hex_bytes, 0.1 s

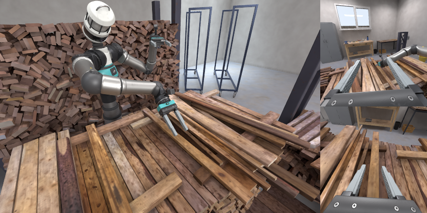R 71 414 511, 45 59 -67, -83 0 -55, 48. L 10 124 945, 24 7 -97, -97 -5 -25, 80. Camera 510, -2 50 87, 100 4 0

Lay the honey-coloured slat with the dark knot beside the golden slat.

7CD80A829800800800673800800800800800800000
